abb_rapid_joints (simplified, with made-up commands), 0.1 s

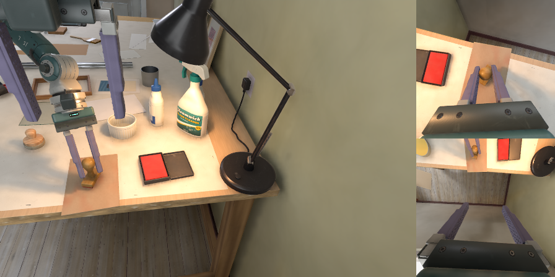R joints 89 6 -84 93 91 -92 143, 293 38 1110, -2 7 -100, 82 57 3, 80. L joints -52 10 -2 116 -150 35 -42, 143 155 837, 47 -29 -84, -53 -85 0, 26. Torso joints 696. Camera 515 -137 1272, -26 75 -60, 91 40 11
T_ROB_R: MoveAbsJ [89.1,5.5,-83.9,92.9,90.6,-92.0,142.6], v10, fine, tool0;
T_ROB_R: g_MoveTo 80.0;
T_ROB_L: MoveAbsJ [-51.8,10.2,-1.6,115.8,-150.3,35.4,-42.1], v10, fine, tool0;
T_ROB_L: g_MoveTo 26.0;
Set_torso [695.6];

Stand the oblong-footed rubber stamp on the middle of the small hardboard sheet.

T_ROB_L: g_MoveTo 66.0;
